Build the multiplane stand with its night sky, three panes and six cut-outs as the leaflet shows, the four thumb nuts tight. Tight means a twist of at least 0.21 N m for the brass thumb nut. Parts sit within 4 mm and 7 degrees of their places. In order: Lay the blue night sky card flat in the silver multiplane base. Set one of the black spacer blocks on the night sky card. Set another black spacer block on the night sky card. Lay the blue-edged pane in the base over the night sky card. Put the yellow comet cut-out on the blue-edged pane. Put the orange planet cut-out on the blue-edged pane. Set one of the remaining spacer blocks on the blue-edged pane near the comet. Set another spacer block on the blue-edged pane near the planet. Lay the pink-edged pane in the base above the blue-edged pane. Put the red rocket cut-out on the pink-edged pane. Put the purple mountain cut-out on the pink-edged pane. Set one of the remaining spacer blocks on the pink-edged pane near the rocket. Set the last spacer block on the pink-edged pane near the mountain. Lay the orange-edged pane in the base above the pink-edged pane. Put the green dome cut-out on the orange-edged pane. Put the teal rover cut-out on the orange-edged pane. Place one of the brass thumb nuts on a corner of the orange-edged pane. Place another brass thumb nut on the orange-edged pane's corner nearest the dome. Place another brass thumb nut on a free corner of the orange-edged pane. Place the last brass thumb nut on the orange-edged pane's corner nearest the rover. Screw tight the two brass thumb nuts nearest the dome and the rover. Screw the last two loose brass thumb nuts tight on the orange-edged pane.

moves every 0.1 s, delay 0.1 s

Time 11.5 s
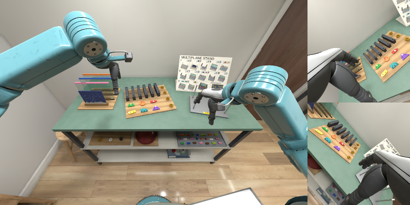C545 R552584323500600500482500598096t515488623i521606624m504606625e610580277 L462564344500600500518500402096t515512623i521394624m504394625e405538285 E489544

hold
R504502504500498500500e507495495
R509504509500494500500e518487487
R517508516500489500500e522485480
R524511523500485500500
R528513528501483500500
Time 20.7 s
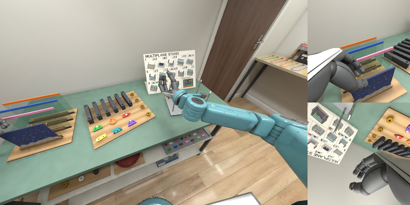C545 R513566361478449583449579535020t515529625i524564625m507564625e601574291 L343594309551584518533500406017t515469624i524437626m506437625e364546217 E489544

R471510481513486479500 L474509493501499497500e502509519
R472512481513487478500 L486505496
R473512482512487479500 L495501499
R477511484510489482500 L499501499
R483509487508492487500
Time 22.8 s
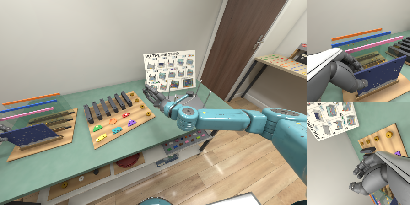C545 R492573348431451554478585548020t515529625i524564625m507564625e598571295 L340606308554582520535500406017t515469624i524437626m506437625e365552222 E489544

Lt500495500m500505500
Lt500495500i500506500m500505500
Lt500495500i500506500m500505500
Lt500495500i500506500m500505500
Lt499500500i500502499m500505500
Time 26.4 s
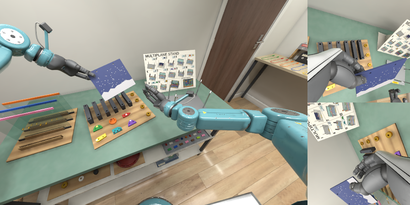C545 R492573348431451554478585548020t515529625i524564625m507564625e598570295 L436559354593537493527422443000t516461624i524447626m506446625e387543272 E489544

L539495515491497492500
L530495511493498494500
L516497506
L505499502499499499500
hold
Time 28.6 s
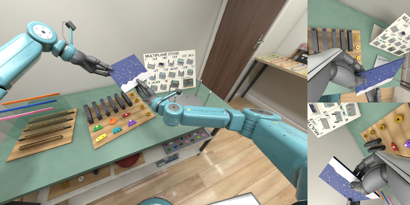C545 R482570354439445556470582549013t515533624i524561625m507561625e586575300 L452557360596526493521413455000t516461624i524447626m506446625e400542282 E489544

Rt500503500i500496500m500495500
Rt500504500i500496500m500495500
Ri500496500m500495500
Rt499500500i500496500m500499500
Rt500499500i500495500m500500499
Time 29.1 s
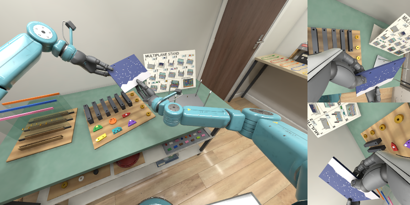C545 R482570354439445556470582549003t515537625i524556625m507555626e586575300 L452556360596526493521413455000t516461624i524447626m506446625e400542282 E489544

Rt500504499i499499500m499497499
Rt501512496i499497498m499494497
Rt502519493i498495497m499491496
Rt502519493i498493497m499491496
hold
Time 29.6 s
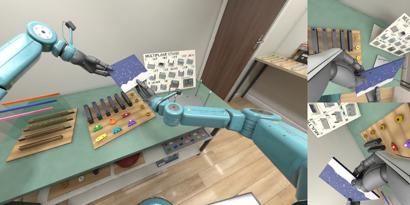C545 R482570354439445556470582549000t515538624i524554625m506553625e586575300 L452556360596526493521413455000t516461624i524447626m506446625e400542282 E489544

hold
R507501508496502500500 Lt502490497i498505499m500503499
R515503517492504499500m500490495 Lt499500500i500501500m500500501
R524506526489507497500 Lt500501500i500499500m500499500
R531508530486509496500 L496499500t500501499i500499499m500499499
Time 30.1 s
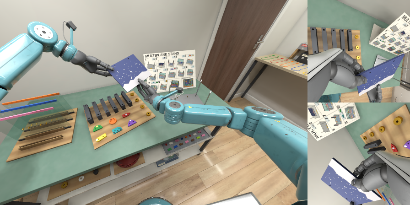C545 R484570357440448560472585545000t515539624i523554625m505553625e587573300 L453557360596526493520413455002t516462625i524445627m507445626e400542282 E489544

R534507530486510497500i498491496m500492496 L490497500t500501499i500498499m500498499
R534506526487509497500 L484496501t500504500i500495500m500495500
R535506518489508496500 L477495502501501502500t499507500i500492500m500492500
R538505511490508495500t501518493i499493497 L472497501502502505500
R541505504492508495500 L469501501503504511500i499496500
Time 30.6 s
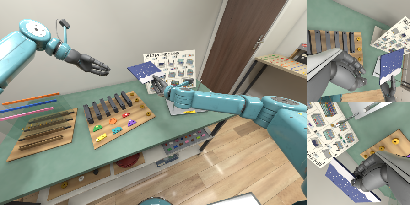C545 R503575372448468580483595527000t516538624i523554625m507552625e595563301 L446555360596527493521414454011t516467624i525440626m506441625e400540281 E489544

R543505498494507495500 L468507501505505518500t500501500
R546505493496506494500 L469511501507507523500
R547504489497506493500 L469514500507508525500
R547504487497506493500 L469515500508508525500e492491493
R547504487497506494500 L470516500508508525500
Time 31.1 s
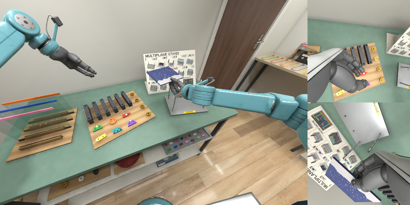C545 R527579370457483588497598518000t516538624i524554625m507552625e609556292 L428560361580558487542429443018t515470624i524437626m506437625e400534281 E489544

R547503487497506494500 L470516499508508526500
R546505488497506494500 L471516500508508526500
R541508491496506494500 L471515500508508525500
R535513494495507495500 L471516499507507525500
R527519499493507497500 L470517499508507525500
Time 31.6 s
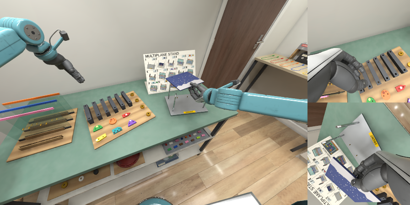C545 R552582363465494594510599510000t516538624i524554625m507552625e622550278 L410570361543590490558464426018t515470624i524437626m506437625e393533277 E489544

R519526504492507499500 L472517499508508525500
R510532508490507501500 L476515499506507521500
R503537512488508502500 L482511500504505515500
R497541515487508503500e481511524 L490506500503503508500
R494542516488508504500e479511525 L497503500501501503500
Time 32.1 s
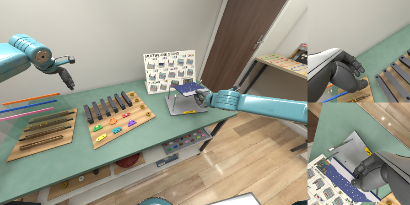C545 R562598366478510597511599492000t516538624i524554625m507552625e620552279 L395579361503600499555498417018t515470624i524437626m506437625e386536271 E489544

R493535514490507503500
R495527510492505502500t500518493i499494498
R497515505495503501500
hold
hold
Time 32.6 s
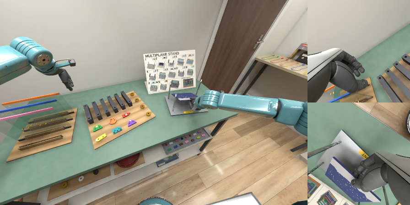C545 R559615372488526596505597475000t516538624i524554625m507552625e612557289 L394579361500600500555500416018t515470624i524437626m506437625e386536270 E489544

hold
hold
R500502500501501499500
R500505499502502498500
R499509498503503496500
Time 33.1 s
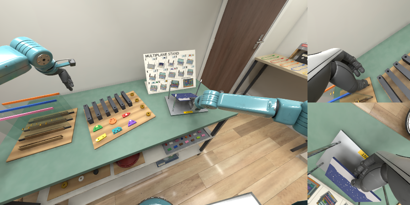C545 R559615372489526596505597475000t516538624i524554625m507552625e612557289 L394579361500600500555500416018t515470624i524437626m506437625e386536270 E489544

R498511498504503494500
R498510499504503495500
R499507500503503497500
hold
hold
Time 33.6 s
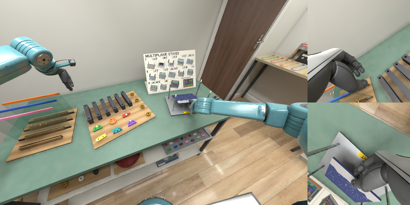C545 R559620372496521598511597480000t516538624i524554625m507552625e608561291 L394579361500600500555500416018t515470624i524437626m506437625e386536270 E489544

hold
R500502499500500499500
R500505499
R499506500
R499504500
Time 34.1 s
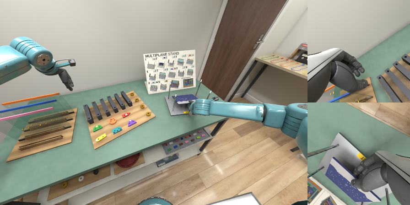C545 R559621372496521598512597480000t516538624i524554625m507552625e608562291 L394579361500600500555500416018t515470624i524437626m506437625e386536270 E489544

hold
R500501499
R500501499
R500501499500501499500
R501501499
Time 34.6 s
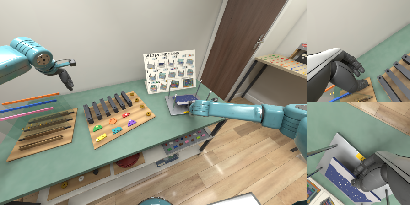C545 R559622371496521598512597480000t516538624i524554625m507552625e607563291 L394579361500600500555500416018t515470624i524437626m506437625e386536270 E489544

R502501500500500500500
R502501501
R500501501
R498501501
R499501500
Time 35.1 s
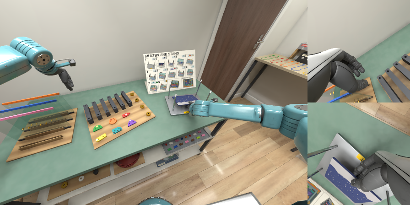C545 R559623372497521598513597480000t516538624i524554625m507552625e607563292 L394579361500600500555500416018t515470624i524437626m506437625e386536270 E489544

R500502500
R500502500
R500501500
hold
hold
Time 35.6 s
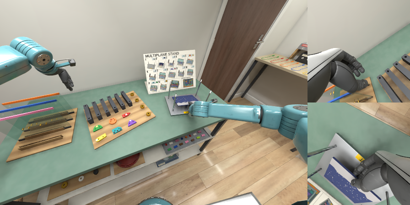C545 R559624371497521598513597480000t516538624i524554625m507552625e607563292 L394579361500600500555500416018t515470624i524437626m506437625e386536270 E489544

hold
R500500501495501500500t499509497i499497499m499496498
R500501501490501499500t499500500i500499500m500499500
R499501501488501499500t500499500i500501500m500501500
R499501502488501499500t500499500i500502500m500502500 L500500500
R499501502488501499500t500498500i500503500m500502500
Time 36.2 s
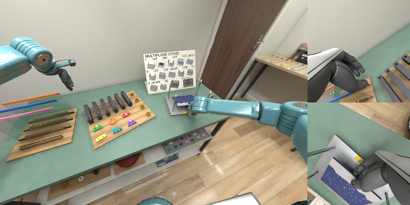C545 R559625371499532595513594469002t516536625i524554625m507553625e605562294 L394579361500600500555500416018t515470624i524437626m506437625e386536270 E489544

R500501502489502499500t500498500i500503500m500503500
R499501502489502499500t500492500i500508500m500511500
R499501502488501499500t500491500i500510500m500513500
R499501501488501499500i500509500
R500500501489502499500i499506500m499504500
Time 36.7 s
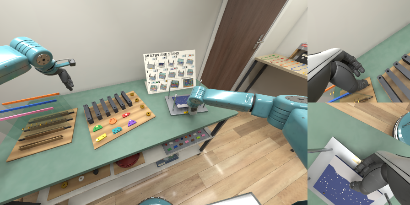C545 R559626372501552586513585449019t516530625i524564625m507564625e600559298 L394579361500600500555500416018t515470624i524437626m506437625e386536270 E489544

R499501501489502500500
R499501502489501500500i499500500m499503501
R499501503489501499500i500498500
R500502503489501499500
R500502504488502499500
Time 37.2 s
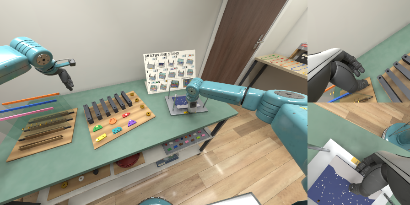C545 R559627373504568573512572432027t516526625i523569625m506567625e594558303 L394579361500600500555500416018t515470624i524437626m506437625e386536270 E489544

R499502504487502499500
R499501504489501499500i500499500
R499500503494501499500
R500500500m500503500
R500500497500500500500i500499500
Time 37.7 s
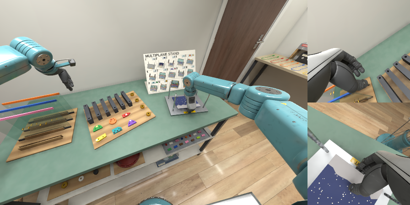C545 R558628374506581558512557419027t516526625i524568626m506568626e583558307 L394579361500600500555500416018t515470624i524437626m506437625e386536270 E489544

R501500494
R502500492m501501501
R502500492m501500501
R501500491
R502499489
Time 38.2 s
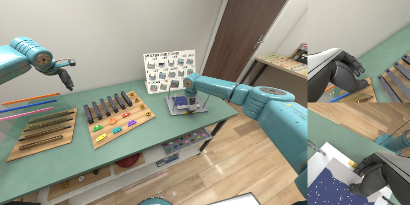C545 R559628371506581558512557419027t516526625i524567626m507569626e586558306 L394579361500600500555500416018t515470624i524437626m506437625e386536270 E489544

R502497488m500500499
R502495488m500499500e511494496
R501495490m499499500
R501497494
hold
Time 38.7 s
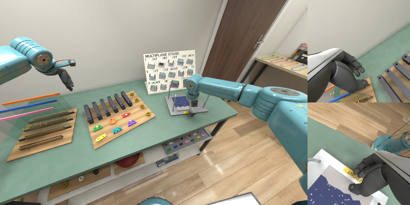C545 R559626365506581558512557419027t516526625i524567626m507568626e592557304 L394579361500600500555500416018t515470624i524437626m506437625e386536270 E489544

hold
hold
R500487496
R501473492499501500500
R503465487498506502500
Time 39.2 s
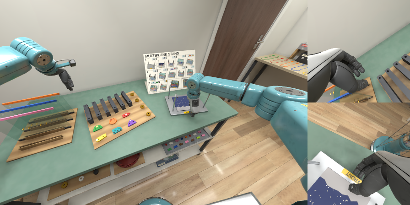C545 R560623363507581558511557419026t516526625i524567626m506568626e593556303 L394579361500600500555500416018t515470624i524437626m506437625e386536270 E489544

R505464482496512504500
R507469479494518507500
R509475478492523509500
R510478478491526509500
R510478478491527509500
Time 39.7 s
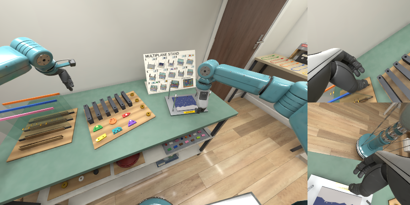C545 R563606352513588546480548415026t516526625i524567626m506568626e602550299 L394579361500600500555500416018t515470624i524437626m506437625e386536270 E489544

R510478478491527509500e519491486
R510478477491526510500
R510478477491526510500
R510479478491526509500
R511479478491526509500
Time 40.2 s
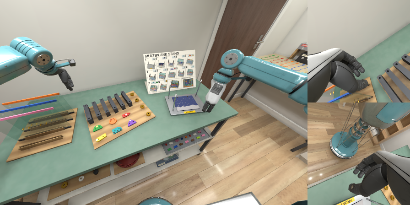C545 R569594339515596524433527431026t516526625i524567626m506568626e613546290 L394579361500600500555500416018t515470624i524437626m506437625e386536270 E489544

R511479477491526510500
R511479477491526510500
R511479478492525509500
R510482481493522507500
R507487485494517506500
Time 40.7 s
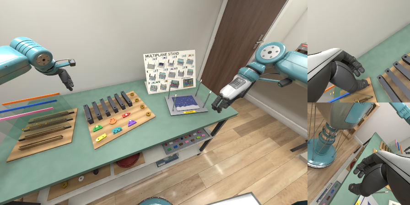C545 R574583326504600504405505468026t516526625i524567626m506568626e624543275 L394579361500600500555500416018t515470624i524437626m506437625e386536270 E489544

R504493492496509504500
hold
R500500501500500500500
hold
R500500500 B500499499
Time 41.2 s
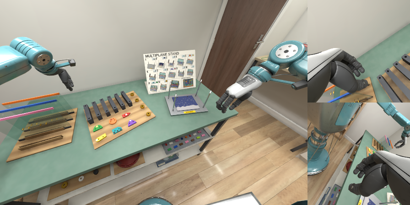C545 R575580323500600500402500479026t516526625i524567626m506568626e628542268 L394579361500600500555500416018t515470624i524437626m506437625e386536270 E489544

B505494493
B513486482
B523476469
B531467457
B536460449
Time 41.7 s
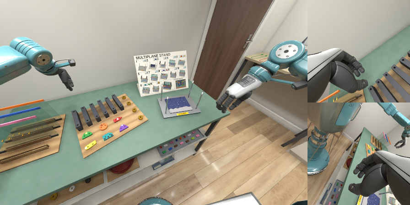C545 R575580323500600500402500479026t516526625i524567626m506568626e626542268 L395579361500600500555500416018t515470624i524437626m506437625e384536266 E489544

B539456445
B539456444
B537458446
B534462452
B528469461
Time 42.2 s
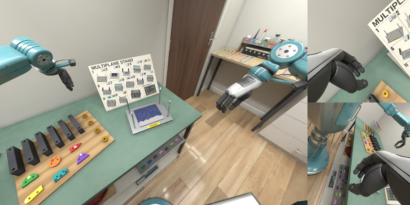C545 R575580322500600500402500479026t516526625i524567626m506568626e625542268 L394579361500600500555500416018t515470624i524437626m506437625e383536265 E489544

B520479472
B511489484
hold
hold
hold
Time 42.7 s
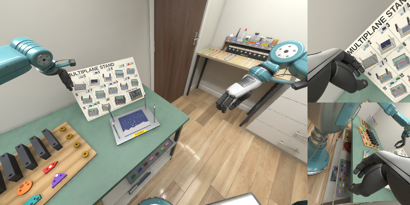C545 R575580323500600500402500479026t516526625i524567626m506568626e628542268 L394579361500600500555500416018t515470624i524437626m506437625e386536270 E489544

hold
hold
hold
hold
hold
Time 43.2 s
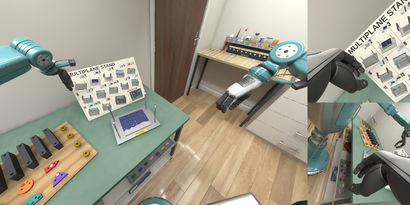C545 R575580323500600500402500479026t516526625i524567626m506568626e628542268 L394579361500600500555500416018t515470624i524437626m506437625e386536270 E489544

E501500
E516502
E545506
E578511
E604515
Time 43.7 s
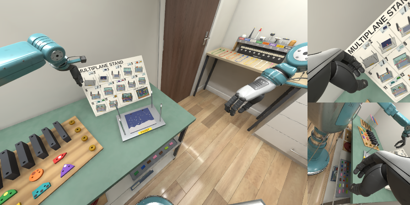C546 R585580314500600500400500490026t516526625i524567626m506568626e631541254 L410579372500600500545500411018t515470624i524437626m506437625e391536282 E495545

E614516
E604514
E577510
hold
hold
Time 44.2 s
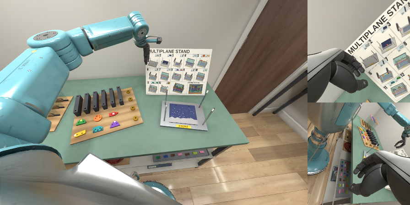C550 R616578259500600500409500542026t516526625i524567626m506568626e626540184 L494577398500600500494500400018t515470624i524437626m506437625e433534331 E526549

hold
hold
hold
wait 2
L487505497500494500500t500505500i500495499m500495500
L473510493499487499500t500507500i500493499m500493500
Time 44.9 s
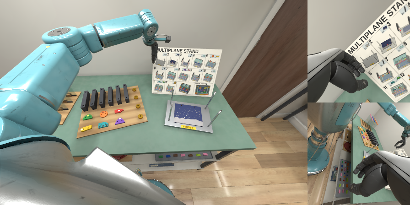C550 R617578254500600500411500545026t516526625i524567626m506568626e624540179 L500577398500600500491500400018t515470624i524436626m506437625e437534333 E528549

L460514490498481498500i500494500
L453516488498477498500
L450518486498475499500
L450518486498475499500
L449518487498475498500
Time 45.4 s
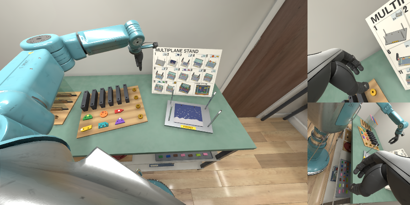C550 R617578254500600500411500545026t516526625i524567626m506568626e624540179 L477586392504600498530497405032t515476624i524430625m506430625e422538330 E528549

L449518487498475498500e473503488
L449518487498475499500
L450518487498475499500
L450519487498475498500
L450518487498475498500
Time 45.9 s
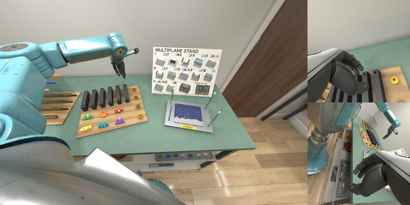C550 R617578254500600500411500545026t516526625i524567626m506568626e624540179 L450596385508600498570492429032t515476624i524430625m506430625e407541323 E528549

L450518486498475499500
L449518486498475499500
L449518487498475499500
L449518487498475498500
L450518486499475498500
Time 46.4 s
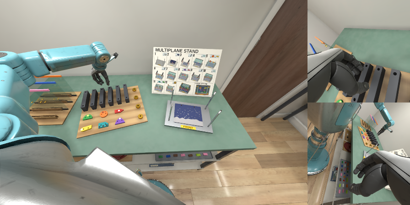C550 R617578254500600500411500545026t516526625i524567626m506568626e624540179 L422605378512599499594488469032t515476624i524430625m506430625e396543315 E528549

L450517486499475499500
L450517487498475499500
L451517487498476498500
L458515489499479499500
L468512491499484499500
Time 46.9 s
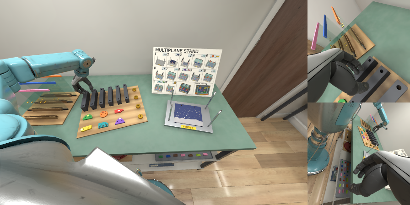C550 R617578254500600500411500545026t516526625i524567626m506568626e624540179 L395615371516599503598484515032t515476624i524430625m506430625e389543308 E528549

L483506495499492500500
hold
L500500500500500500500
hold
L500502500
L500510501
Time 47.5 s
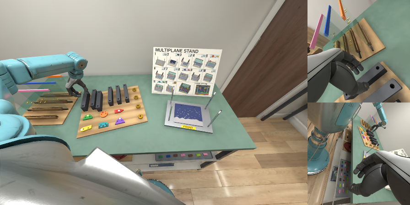C550 R617578254500600500411500545026t516526625i524567626m506568626e624540179 L389617370516599504595484525032t515476624i524430625m506430625e388544307 E528549

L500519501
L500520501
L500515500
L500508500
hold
